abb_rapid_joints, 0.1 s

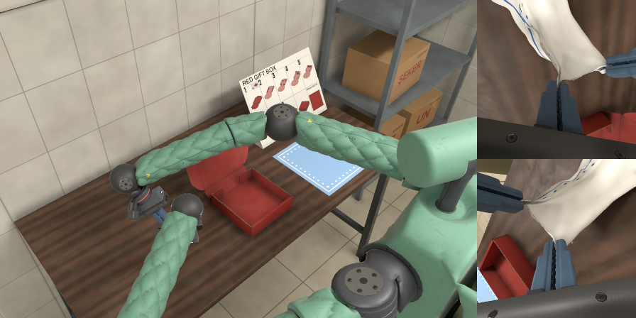R joints 96 -16 -106 55 -56 106 -74, 710 326 130, -46 -30 -83, 47 71 -52, 2. L joints 77 72 -78 132 74 -78 -57, 626 324 132, 30 -11 -95, 85 -43 31, 2. Torso joints 609. Base. Camera -82 777 1214, 53 -51 -68, -70 -72 0
T_ROB_R: MoveAbsJ [95.5,-15.7,-105.8,54.5,-56.4,106.1,-74.0], vmax, fine, tool0;
T_ROB_R: g_MoveTo 2.0;
T_ROB_L: MoveAbsJ [76.8,72.3,-78.1,131.7,74.4,-78.0,-56.9], vmax, fine, tool0;
T_ROB_L: g_MoveTo 2.4;
Set_torso [609.0];
Set_base [0.0,0.0,0.0];

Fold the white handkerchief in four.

T_ROB_R: MoveAbsJ [97.1,-15.2,-104.4,54.1,-53.6,107.3,-67.7], vmax, fine, tool0;
T_ROB_R: g_MoveTo 5.3;
T_ROB_L: MoveAbsJ [77.1,76.5,-74.9,130.1,84.5,-71.6,-68.1], vmax, fine, tool0;
T_ROB_L: g_MoveTo 4.7;
Set_base [0.0,0.1,0.0];
